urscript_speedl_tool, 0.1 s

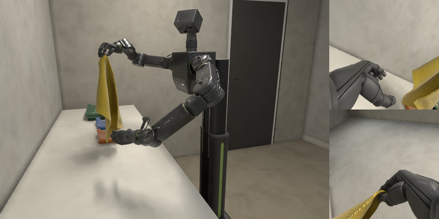R -340 10 1283, -45 70 -55, -34 -71 -62, 0, tips 12 33 104, 18 44 106, 3 41 106, -11 38 102, -23 40 92. L -206 352 1006, -32 17 93, 95 0 33, 50, tips 12 -8 105, 18 -71 105, 3 -71 105, -10 -71 102, -23 -74 92. Base. Camera 1372, 0 24 97, 100 2 0

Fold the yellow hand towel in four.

speedl(in_tool([0.000, 0.000, 0.000, 0.00, 0.00, 0.00]), a=5) # right
rq_move(255) # right
set_thumb([0.000, 0.000, 0.000]) # right
set_index([0.000, 0.000, 0.000]) # right
set_middle([0.000, 0.000, 0.000]) # right
set_ring([0.000, 0.000, 0.000]) # right
set_little([0.000, 0.000, 0.000]) # right
speedl(in_tool([0.000, 0.000, 0.000, 0.00, 0.00, 0.00]), a=5) # left
rq_move(95) # left
set_thumb([0.000, 0.000, 0.000]) # left
set_index([0.000, 0.000, 0.000]) # left
set_middle([0.000, 0.000, 0.000]) # left
set_ring([0.000, 0.000, 0.000]) # left
set_little([0.000, 0.000, 0.000]) # left
set_base([0.000, 0.000, 0.00])
